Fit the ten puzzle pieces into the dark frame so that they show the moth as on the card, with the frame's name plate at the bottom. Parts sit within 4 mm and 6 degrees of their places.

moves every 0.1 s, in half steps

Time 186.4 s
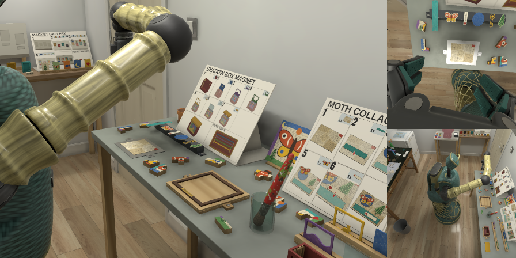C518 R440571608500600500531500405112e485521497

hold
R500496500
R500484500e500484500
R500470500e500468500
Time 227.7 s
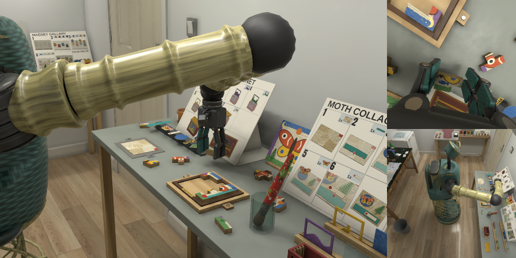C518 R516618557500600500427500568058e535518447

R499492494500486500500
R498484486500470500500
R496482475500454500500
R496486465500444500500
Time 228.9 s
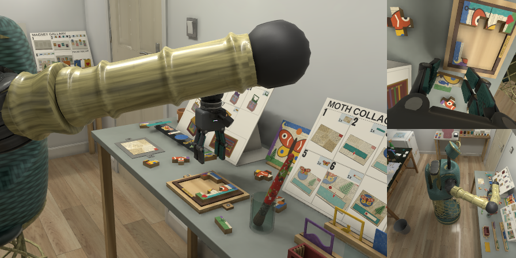C518 R514613534500600501413500451058e535520421

R493502451498428499500e497514449
R495500452500428500500e496518448
R495502452499428502500e495514449
R494502454499430502500e492510453
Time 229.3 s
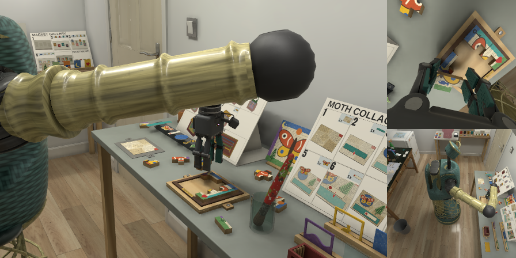C518 R513613524500600500451500413058e534523410

R494504454500430500500e491510451
R495506452500428500500e489510453
R495508452498428499500e491514451
R494510454498430499500
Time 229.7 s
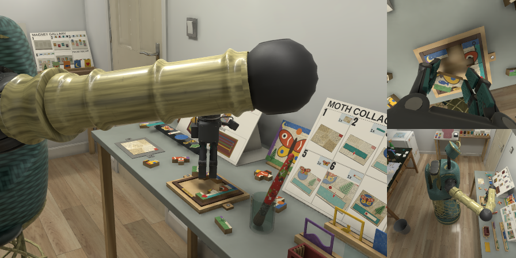C518 R512615513500600500502500400058e532525399

R493512458500432500500
R496514465500440500500
R497516476500452500500
R498516486500466500500
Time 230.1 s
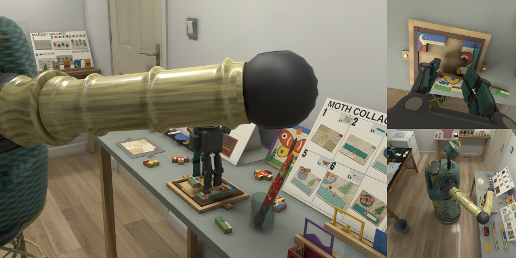C518 R511618506500600500545500410058e530528392

R498510496498482499500
R498502499
hold
hold
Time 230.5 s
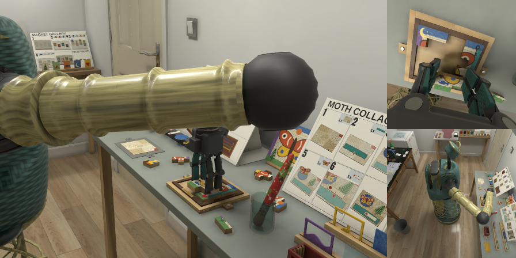C518 R511619505500600500552500414058e530528391

hold
R500500503
R502500504
R502502504
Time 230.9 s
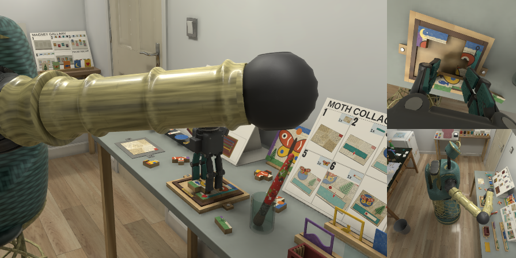C518 R511619505500600500551500414058e530528392

R502506501
R500508500
R500506500
R499506502
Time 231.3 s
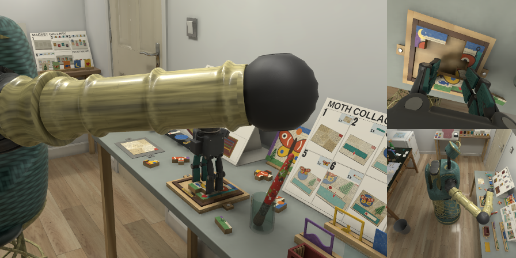C518 R512621505500600500551500414058e530529392

R499506502
R498504499
R501502496
R500502497
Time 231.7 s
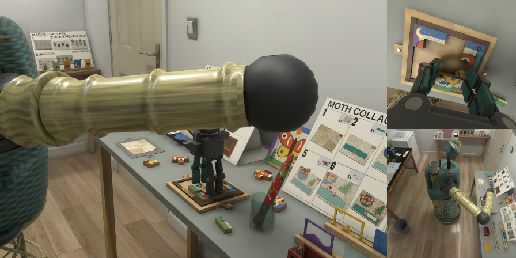C518 R511622505500600500551500414058e530529392

hold
R500502500
hold
hold
R500500500500500500510
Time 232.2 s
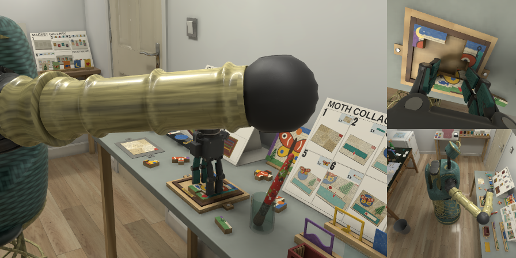C518 R511622505500600500551500414058e530529392

R500500500500500500505
hold
hold
R498496499
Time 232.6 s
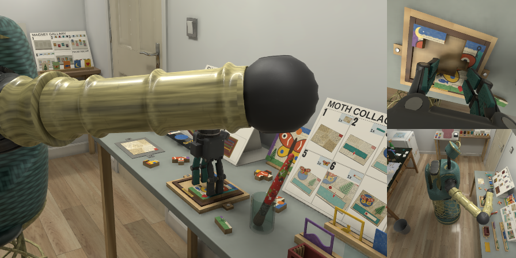C518 R512622505500600500551500414063e530529392

R498484499
R500472500500502500482
R500472493500518500500e494500481
R504478481500536500500
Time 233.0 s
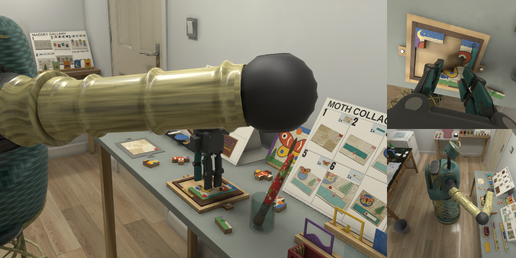C518 R512617503500600500543500410045e529528390

R507484466500550500500
R509486457499558502500
R508490451499564502500
R509494450500566500500
